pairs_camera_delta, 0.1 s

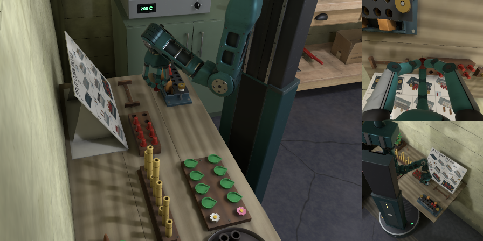R -90 -137 1377, -6 77 64, -15 62 -77, 9, tips 0 -13 151, 10 6 151, -11 6 151. Base. Camera 1741, 6 -77 -64

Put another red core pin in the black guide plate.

position x=+13 y=-30 z=+26 rotation rx=+0.0 ry=+6.7 rz=+5.2 grip=-9 thumb thumb_x=+0 thumb_y=+7 thumb_z=-3 index index_x=-9 index_y=-5 index_z=-5 middle middle_x=+9 middle_y=-5 middle_z=-5 | base forward=+0 left=+0 turn_left=+0.0
